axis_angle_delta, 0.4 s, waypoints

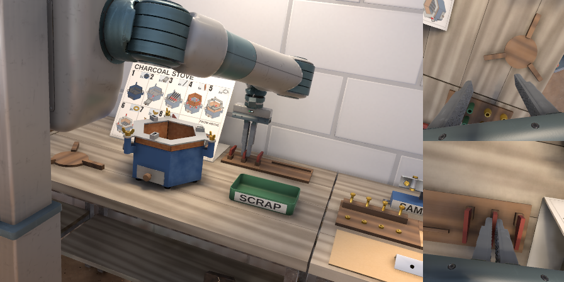R 710 -270 41, -8 0 -100, -2 100 0, 7. L 454 294 187, 0 0 -100, -87 -50 0, 82. Base. Camera -647 -620 589, 88 31 -35, 37 -92 11

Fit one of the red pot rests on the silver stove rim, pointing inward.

right position: -0.2 0.5 3.4; rotation: -0.13 -0.23 -0.96 1.8; gripper: 0.0
left position: 0.0 0.0 0.0
base: 0.0 0.0 0.0
